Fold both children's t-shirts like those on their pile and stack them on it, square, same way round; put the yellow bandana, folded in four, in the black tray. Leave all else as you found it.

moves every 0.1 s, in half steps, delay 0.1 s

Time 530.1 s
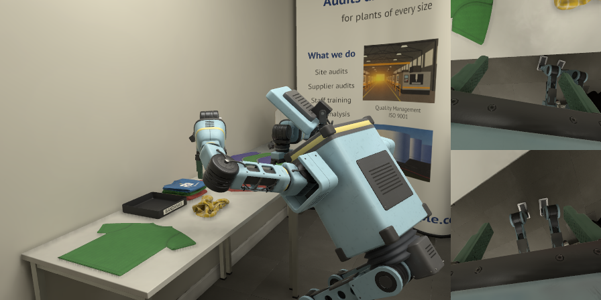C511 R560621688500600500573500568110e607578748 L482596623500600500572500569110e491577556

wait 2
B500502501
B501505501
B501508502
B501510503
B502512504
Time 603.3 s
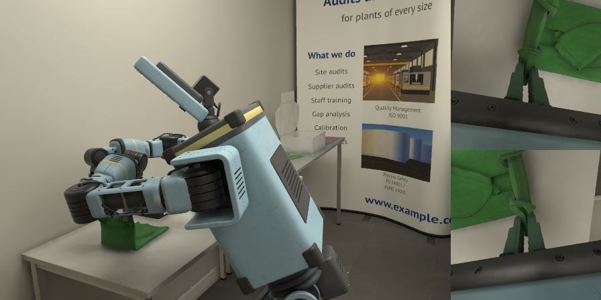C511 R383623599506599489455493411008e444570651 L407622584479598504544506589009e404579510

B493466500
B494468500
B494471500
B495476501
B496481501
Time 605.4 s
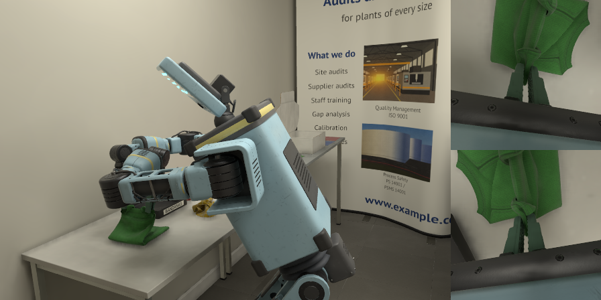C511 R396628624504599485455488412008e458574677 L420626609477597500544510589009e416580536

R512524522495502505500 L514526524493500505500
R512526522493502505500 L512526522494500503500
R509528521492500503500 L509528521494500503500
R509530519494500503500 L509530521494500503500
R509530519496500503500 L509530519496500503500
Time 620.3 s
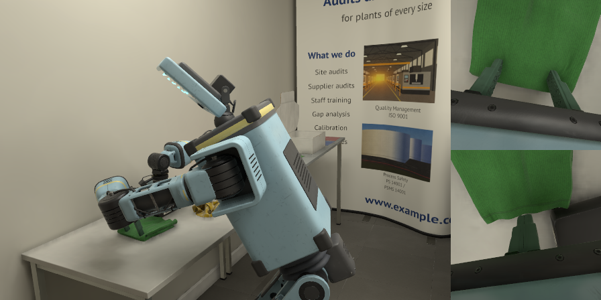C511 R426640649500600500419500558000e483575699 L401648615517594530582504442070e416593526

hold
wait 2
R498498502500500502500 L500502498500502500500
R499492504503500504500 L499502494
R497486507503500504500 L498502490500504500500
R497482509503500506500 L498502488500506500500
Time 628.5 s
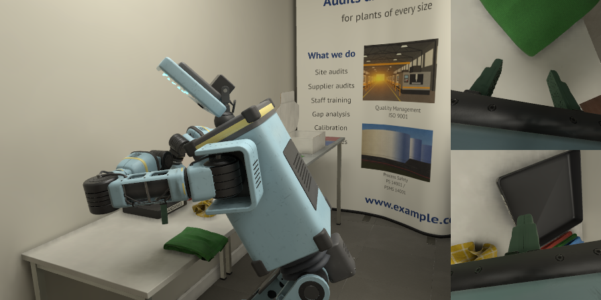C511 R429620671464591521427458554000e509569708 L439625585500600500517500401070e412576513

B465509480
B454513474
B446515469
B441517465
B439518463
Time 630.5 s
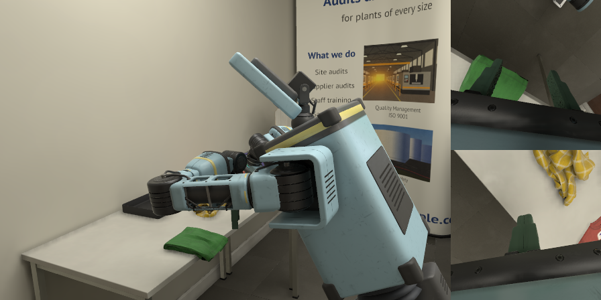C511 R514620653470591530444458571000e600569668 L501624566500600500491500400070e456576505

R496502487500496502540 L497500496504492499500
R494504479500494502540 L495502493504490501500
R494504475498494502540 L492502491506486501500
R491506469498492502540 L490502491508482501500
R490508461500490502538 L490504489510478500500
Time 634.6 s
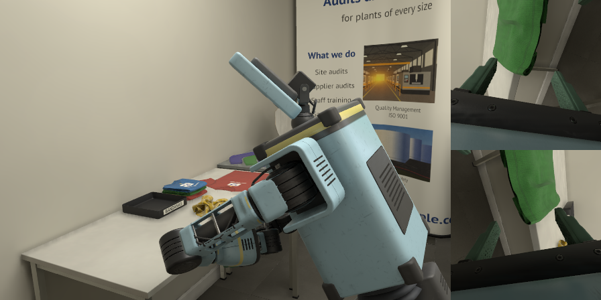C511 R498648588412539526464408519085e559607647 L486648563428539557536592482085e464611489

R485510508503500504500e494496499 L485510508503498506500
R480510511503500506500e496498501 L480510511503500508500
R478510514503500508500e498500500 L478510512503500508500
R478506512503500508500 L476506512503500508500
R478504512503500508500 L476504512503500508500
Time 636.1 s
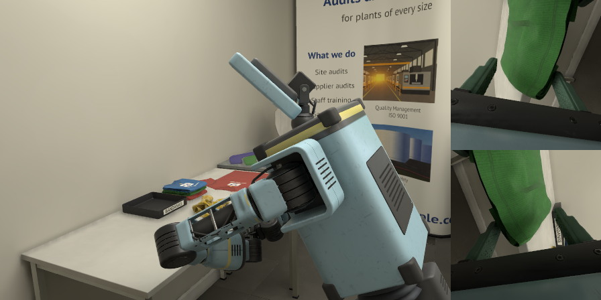C511 R484650595409527531476404514085e555605646 L470650571426527561524596486085e461606488

hold
hold
R500500500500500500495 L500500500500500500495
hold
R500500500500500500495 L500498500500500500495
hold
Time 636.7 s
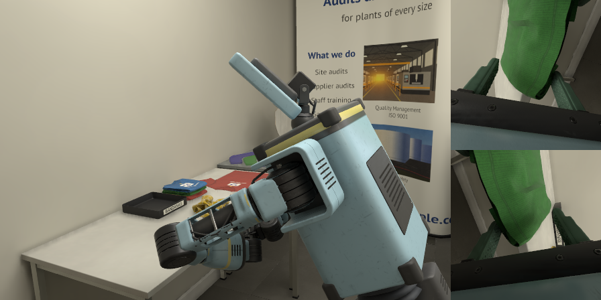C511 R484650595409527531476404514075e555605646 L470650571426527561524596486075e461606488

R500500500500500500495 L500500500500500500495
hold
R500500500500500500495 L500500500500500500495
hold
R500500500500500500495 L500500500500500500495
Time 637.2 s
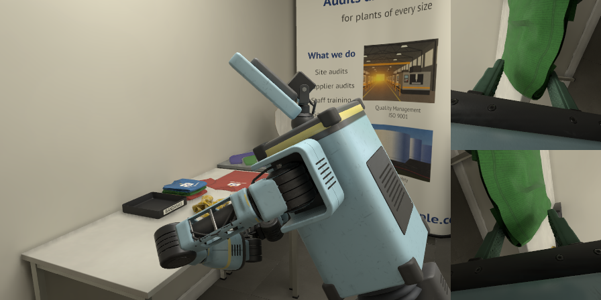C511 R484650595409527531476404514065e555605646 L470650571426527561524596486065e461606488

hold
R500500500500500500495 L500500500500500500495
hold
R500500500500500500495 L500500500500500500495
hold
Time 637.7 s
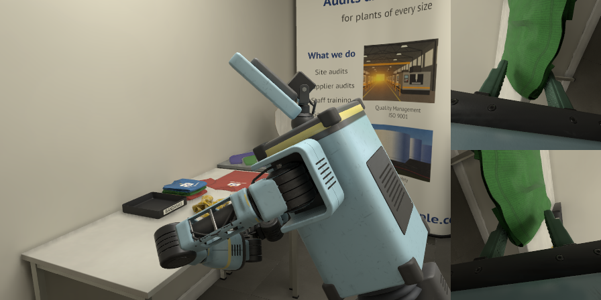C511 R484650595409527531476404514050e555605646 L470650571426527561524596486050e461606488

R500500500500500500495 L500500500500500500495
hold
R500500500500500500495 L500500500500500500495
hold
R500500500500500500495 L500500500500500500495
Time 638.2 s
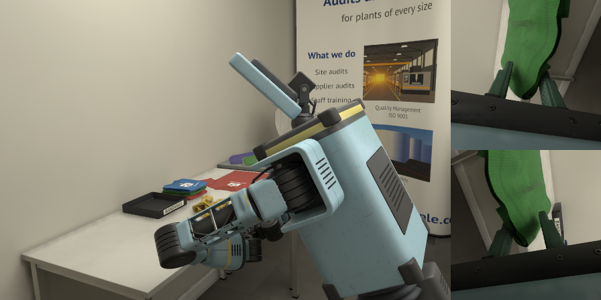C511 R484650595409527531476404514040e555605646 L470650571426527561524596486040e461606488

hold
R500500500500500500495 L500500500500500500495
hold
R500500500500500500495 L500500500500500500495
hold
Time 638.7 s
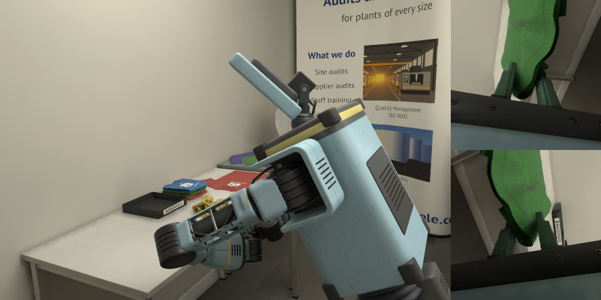C511 R484650595409527531476404514025e555605646 L470650571426527561524596486025e461606488

R500500500500500500495 L500500500500500500495
hold
R500500500500500500495 L500500500500500500495
hold
R500500500500500500495 L500500500500500500495
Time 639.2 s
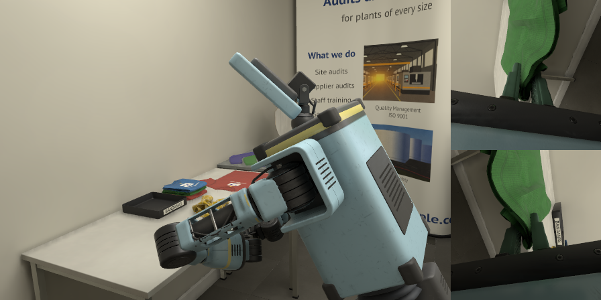C511 R484650595409527531476404514016e555605646 L470650571426527561524596486016e461606488

hold
R500500500500500500497 L500500500500500500496
hold
R500500500500500500497 L500502500500500500497
hold
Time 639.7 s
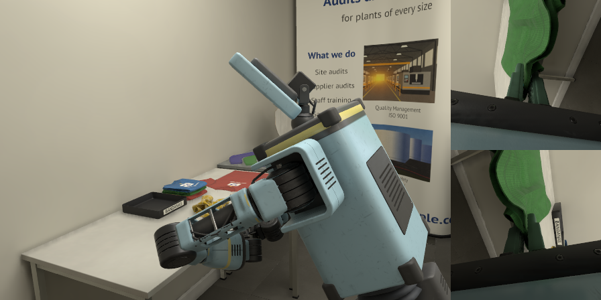C511 R484650595409527531476404514006e555605646 L470650571426527561524596487007e461606488

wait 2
R502500500 L502500498
hold
R502500500 L502500498
R502498498 L502500500
L502500500
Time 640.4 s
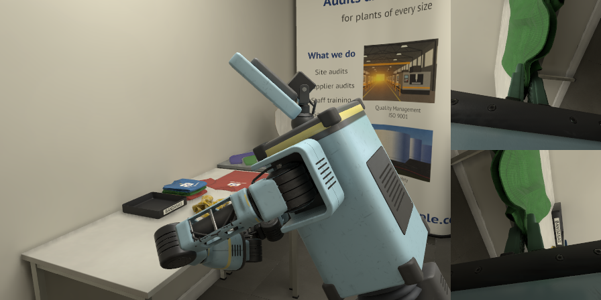C511 R484650595409527531476404514006e555605646 L471650571426527561524596487007e461606488

R502498498 L504500499
hold
R502500500 L502498500
R502500500
hold
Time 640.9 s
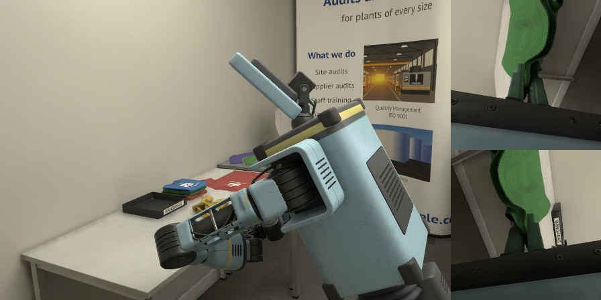C511 R484650595409527531476404514006e555605646 L471650571426527561524596487007e461606488

hold
R500494500500500498500 L500496498500500498500
R500488500499500496500 L500490498497500494500
R500484500497500494500 L500484500495500493500
R498480500494500491500 L498480502495500493500
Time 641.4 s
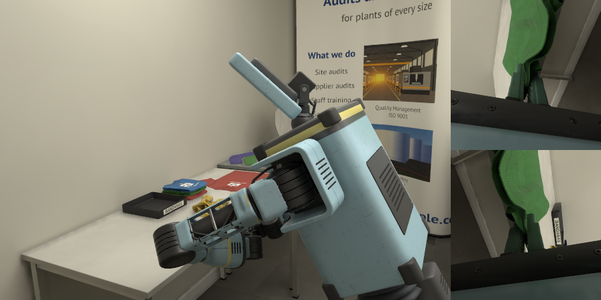C511 R485648594410530530473405515006e555604647 L471648570427531560527595485007e460605487

R498474500494500489500 L498474502494500489500
R498470502494500487500 L498472500494500487500e485470496
R496468503492500485500 L494466503492500485500
R494464503489500484500 L492464503489500484500
R495464505489500482500 L493464505489500482500
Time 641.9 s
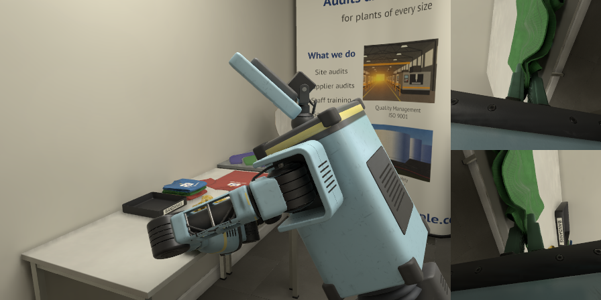C511 R484640595414544528461410522006e555596651 L470640571431544558539590478007e456597486

R493462505491500481500e494456513 L493462505489500482500
R493462505491500481500e492454511 L490462504489500482500
R491464506489500482500 L491466506489500482500
R489466506489500480500 L489468508489500480500
R485468508489500480500 L485468508489500480500e489458494
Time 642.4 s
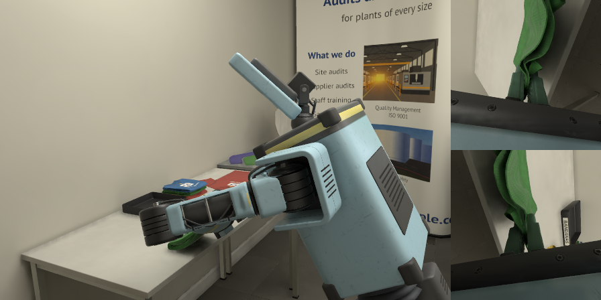C511 R481630597424560523446421530006e554585654 L468630573440561552554579470007e453588485

R481472509489500480500 L481470509489500482500e491460495
R480472511489500482500 L480472511489500482500e491460495
R478472514489502482500 L476474514489500480500
R478472514489500482500 L476474514489500480500
R478472514491500479500 L478472514489502482500
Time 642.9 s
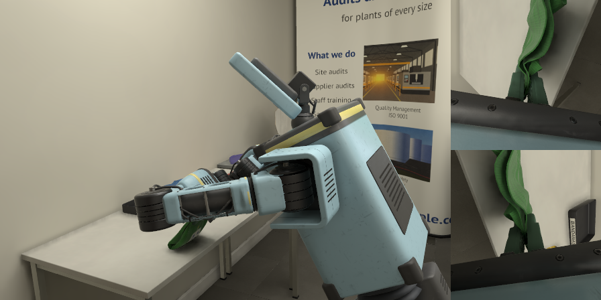C511 R476622600436575516434435537006e553576656 L462622576453576545567564463007e451578484

R478470514491500479500 L478472512491502481500
R480468511489500482500 L480470511489500480500
R481468509489500482500 L482470511489500482500
R485466508489500482500 L485466508489500484500
R487464508491500483500 L487464506491500483500
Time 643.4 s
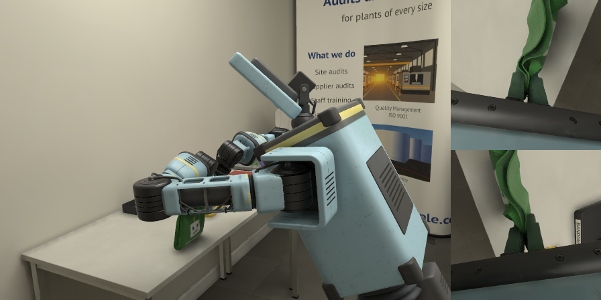C511 R470614603450587508423452543006e551568654 L457614579467586538577548457007e451571485

R489460508492500487500 L489462506492500485500
R489458506492500487500 L491458506492500487500
R491456506494500487500 L491456506492500487500
R491456506494500487500e486470488 L491456506494500487500
R491454506494500487500e488470490 L491456506494500487500
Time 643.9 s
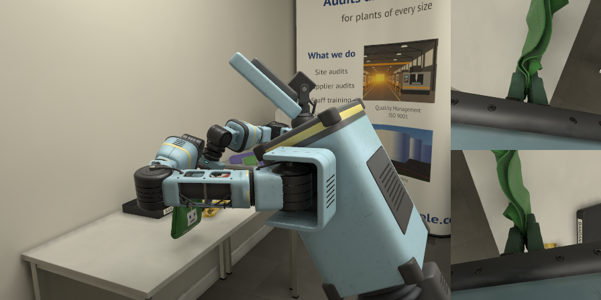C511 R468602604461592502418465546006e548562652 L454602580479592532582535454007e451565489

R492454503494500487500e488476490 L493456505492500487500e505468515
R494458503494500489500e488478488 L494460503492500489500e505470515
R494460503494500491500 L494460503494500491500
R498472502494500491500 L496472501494500491500
R498472500497500492500 L498472500497500492500
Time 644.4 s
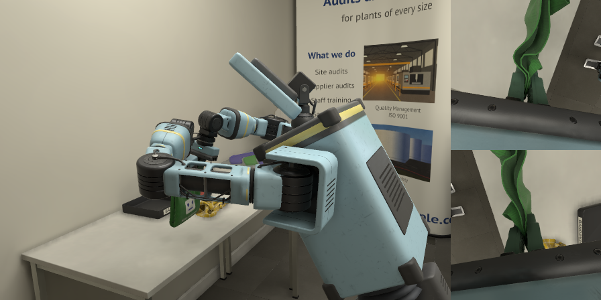C511 R466592605471596496415476547006e545556649 L453592581488596527585524453007e452559493

R498478500497500494500 L500480502
R498486500 L498484500497500496500
R500494502
hold
hold
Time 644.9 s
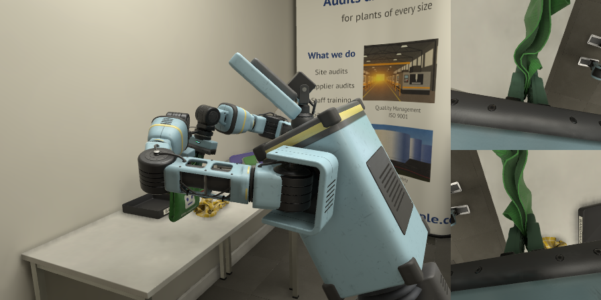C511 R466588605473596495415479547006e544554648 L453588581491596525586520452007e453557494

L500500500
R500500500
hold
hold
hold
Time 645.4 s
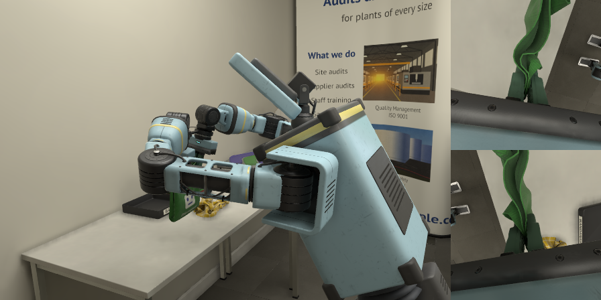C511 R466588605473596495415479547006e544554648 L452588581491596525586521452007e453557494

hold
hold
hold
hold
B501499500
B502497500
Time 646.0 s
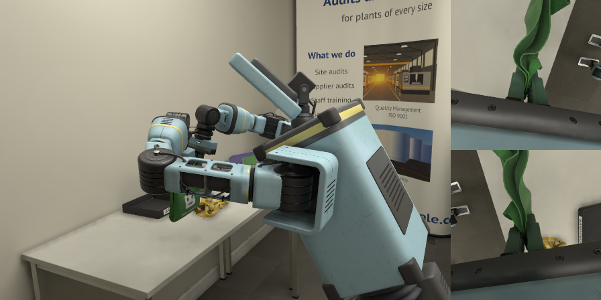C511 R466588605473596495415479547006e544554648 L453588581491596525586521452007e453557494

B503494500
B505492500
B507489500
B508486500
B509483500
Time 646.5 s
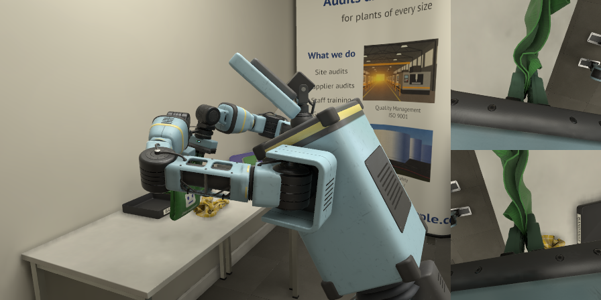C511 R466588610473596495415479547006e544554654 L452588586491596525586521452007e453557500

B511480500
B513478500
B514476500
B515473500
B516471500
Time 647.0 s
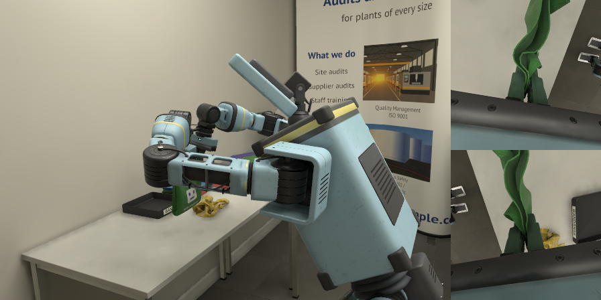C511 R466588623473596495415479547006e544554668 L452588599491596525586521452007e453557514

B517470500
B519468500
B520466500
B520464500
B521463500
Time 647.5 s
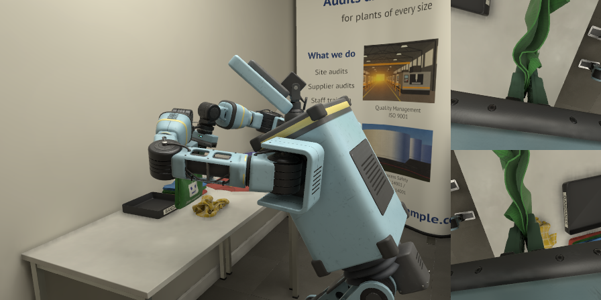C511 R466588643473596495415479547006e544554688 L453588619491596525586521452007e453557534

B522462500
B522461500
B522461500
B523461500
B523460500
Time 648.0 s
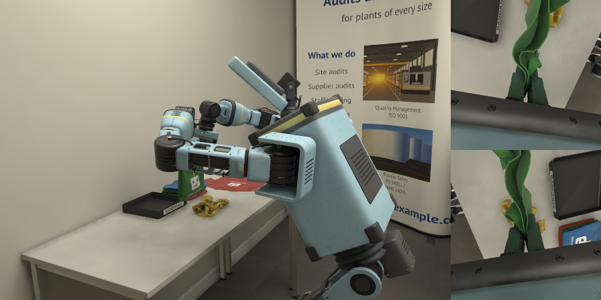C511 R467588667473596495415479547006e544554713 L453588643491596525586521452007e453557559

B523460500
B523459500
B523460501
B522461501
B522462500
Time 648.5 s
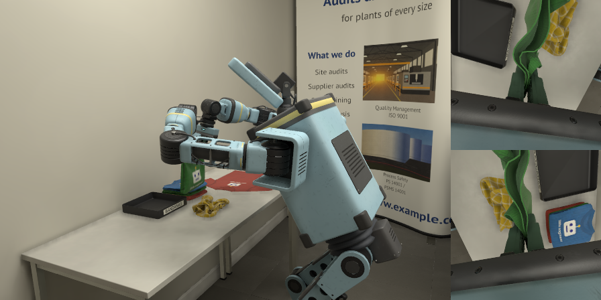C511 R467588692473596495415479547006e544554737 L453588668491596525586521453007e453557583

B522462500
B521463500
B520464500
B519466500
B518468500
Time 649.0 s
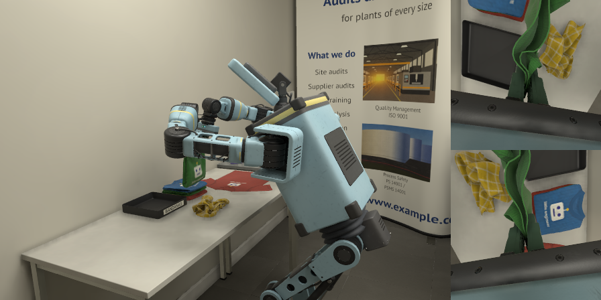C511 R467588715473596495415479547006e545554760 L453588691491596525586521453007e454557606

B517470500
B516472500
B515474500
B514476500
B513478500
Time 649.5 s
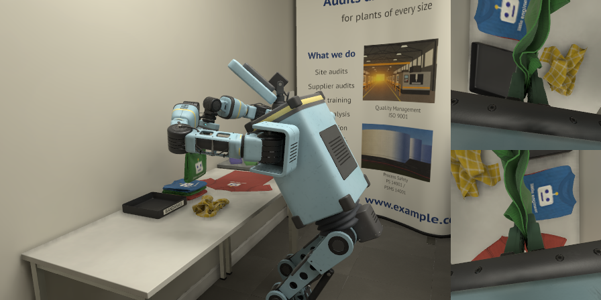C511 R467588733473596495415479547006e545554777 L453588709491596525586521453007e454557623

B511481500
B509483500
B508486500
B507489500
B505492500
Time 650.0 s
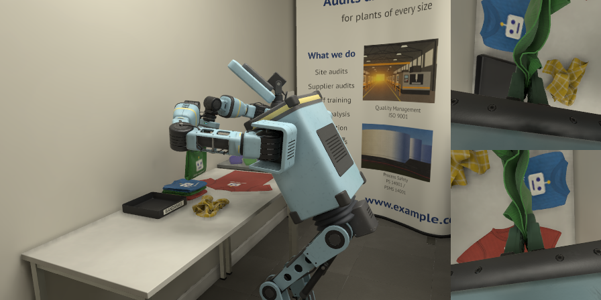C511 R467588743473596495415479547006e545554787 L454588719491596525586521453007e454557633

B503494500
hold
hold
hold
hold
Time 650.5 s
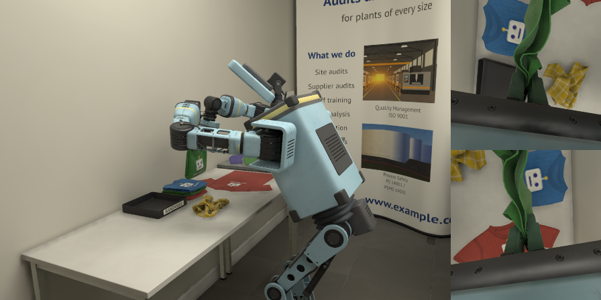C511 R467588746473596495415479547006e545554788 L454588721491596525586521453007e454557634

hold
hold
hold
hold
R500502500500500498500 L500502500500500498500
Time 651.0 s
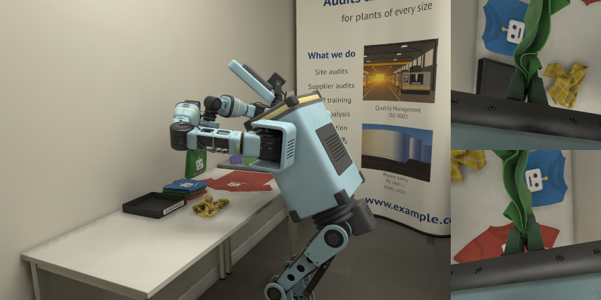C511 R467588746473596495415479547006e545554788 L454588721491596525586521453007e454557634

R500504500497500496500 L500504500497500496500
R500508500497500496500 L500508500497500496500
R498510500497500494500 L498510500497500494500
R498510498497500492500 L498512498497500494500
R498512498495500493500 L498512498495500493500
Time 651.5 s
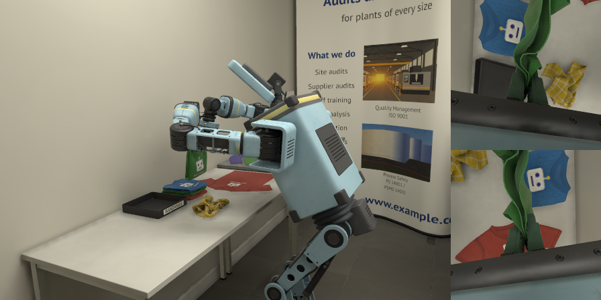C511 R467590746477597493414483548006e544556788 L453590721494597523586517452007e454559635

R496514499495502493500 L498516500494502491500
R496516501494502491500 L496518503494502489500
R494518501494500489500 L494518503494500489500
R494520503494500487500 L492518503494500489500
R492520503494500487500 L492520503492500489500
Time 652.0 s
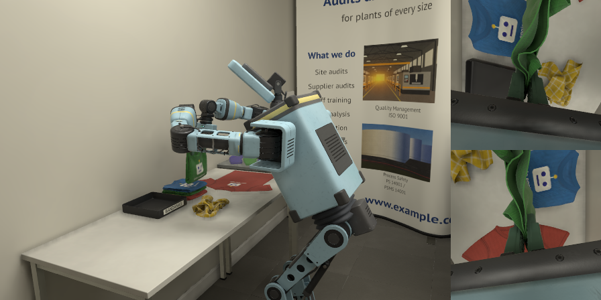C511 R466594746485598488413493549006e541558785 L452594722503598519587507451007e454561638

R490520504492500487500 L490522504492502487500
R491520506492502489500 L491522506492502487500
R489522506494502489500 L489522506494500489500
R485520508496500490500 L485520508495500493500
R481520509497500494500 L481520509497500496500
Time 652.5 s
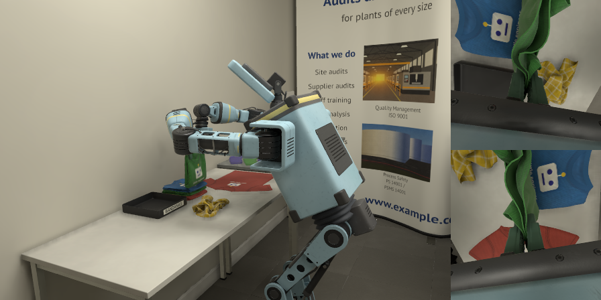C511 R463600747496598482413506550006e536561781 L449600723514598512587494450007e456564644

R480520511497500496500 L480520513498500498500
R476518514 L476520514500500498500
R474516514 L476516516
R474514514502500502500 L476514514500500502500
R474512514503500504500 L476512514501500504500
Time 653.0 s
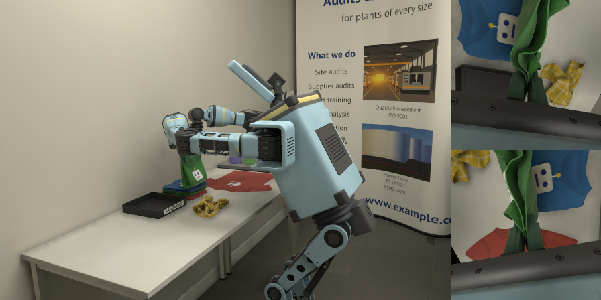C511 R457605750499598481413508549006e532563776 L443605727516598511586492450007e458566649

R474510516 L474512514
R476512516503500504500 L476512514503500504500
R476514514503500506500 L476514514503500506500
R476514512503500506500 L478516514503500506500
R476516514503500508500 L478520514505500505500
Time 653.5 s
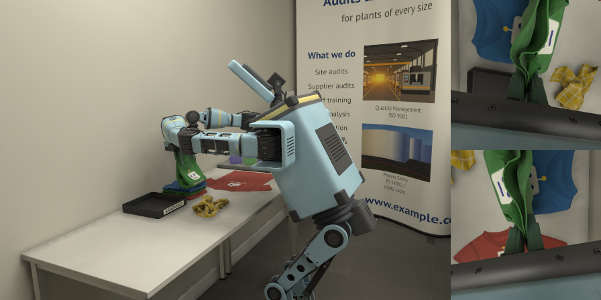C511 R450608754495598483413504549006e529564772 L436608730512598513587496450007e460566654

R478520514503500508500 L478520514505500507500
R480522511505500507500e497502494 L480522513503498508500
R480522511505500507500 L482522513503500508500
R482520511503500508500 L482522511505500507500
R484524511503502508500 L481524509505500507500
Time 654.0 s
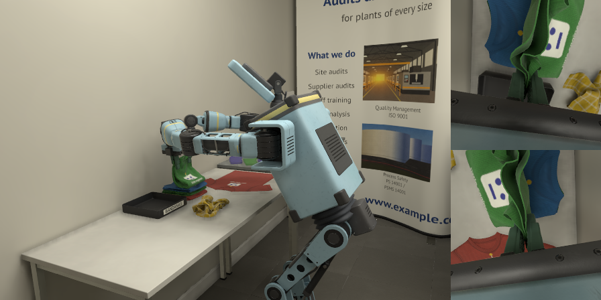C511 R445614758488598487413496549006e528566770 L431614734505598517587504450007e462569656

R483524509503502508500 L483526509505500507500
R483526509505500507500 L485526508505500507500
R485528508505500507500 L485526508504500510500e499506496
R487528508506500509500 L487528508504500510500
R489526508503500508500 L489526508505500507500
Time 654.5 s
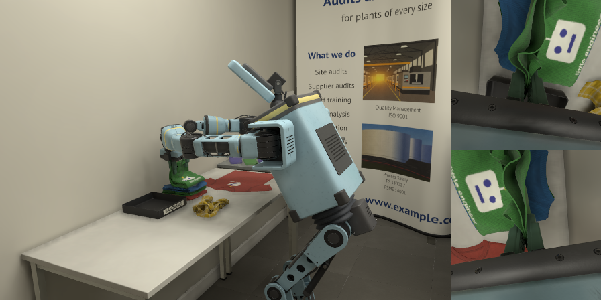C511 R440621760482598491414488549006e528570770 L426621736498598520586512451007e462572656

R489524506503500506500 L491524506505500505500
R490524504503500506500 L492524503503500504500
R494522503 L494522503503500504500
R495518505503500504500 L496518503
R496516503 L496516503500500502500
